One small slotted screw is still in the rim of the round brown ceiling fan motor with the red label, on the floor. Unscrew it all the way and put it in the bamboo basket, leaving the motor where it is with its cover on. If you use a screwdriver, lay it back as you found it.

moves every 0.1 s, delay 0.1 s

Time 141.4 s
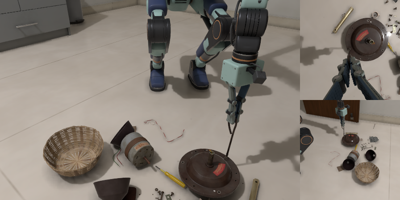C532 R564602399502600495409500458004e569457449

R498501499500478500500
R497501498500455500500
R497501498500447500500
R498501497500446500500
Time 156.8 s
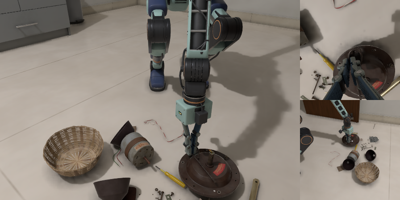C532 R534633398503600494591500542005e535489450

R493493504
R487493509
R480495515500501500500
R475499520
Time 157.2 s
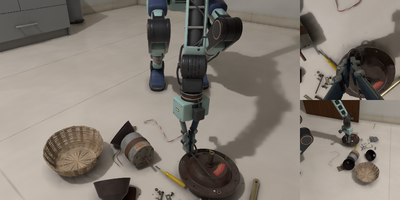C532 R531631400503600493591500542005e533485449

R472501523
R471501523501501500500
R471502524
R473504523500501500500
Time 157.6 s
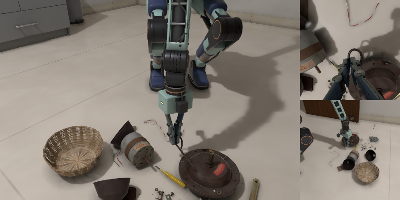C532 R520631409503600494591500541005e523481449

R476507521500501500500
R480510517500501500500
R486511513
R492509508500501500500
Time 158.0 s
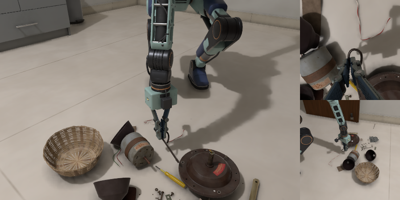C532 R509634418503600494592500540005e513481452

R496505503
hold
hold
hold
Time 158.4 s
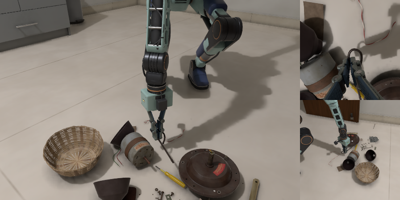C532 R507637420503600494592500539005e511484453

R501504500
R501508500
R503514499
R505517497
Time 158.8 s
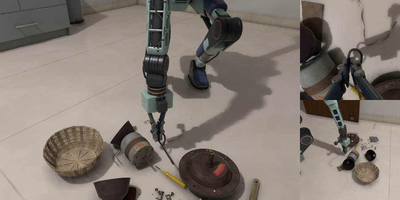C532 R507639420503600494592500539005e512486454

R509518497
R511515495
R513512493
R513508492
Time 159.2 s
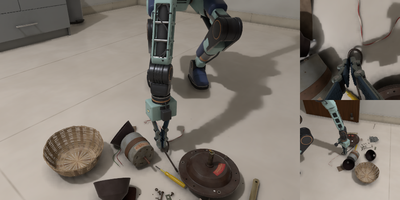C532 R511646418503600494592500539005e516494456

R511506492
R508504492
R505503494
R503501495
